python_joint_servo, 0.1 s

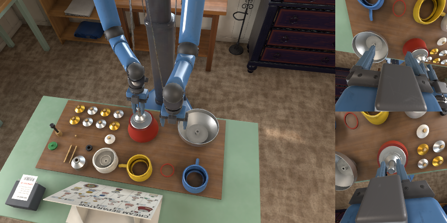R joints -35 3 99 -10 -87 35, 451 -1 202, 30 0 -95, -1 -100 0, 28. L joints -3 19 92 0 -112 3, 543 192 278, 0 0 -100, 0 -100 0, 84. Torso joints 845. Base. Camera 1067 293 1197, -53 -13 -84, -18 98 -4
right.servo_j([-0.614, 0.047, 1.724, -0.173, -1.522, 0.609])
right.gripper.move(0.028)
left.servo_j([-0.051, 0.337, 1.612, 0.000, -1.949, 0.051])
left.gripper.move(0.084)
torso.move(0.845)
base.move(0.000, 0.000, 0.000)

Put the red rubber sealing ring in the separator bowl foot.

right.servo_j([-0.614, 0.050, 1.740, -0.173, -1.541, 0.605])
left.servo_j([-0.053, 0.354, 1.581, 0.000, -1.936, 0.053])
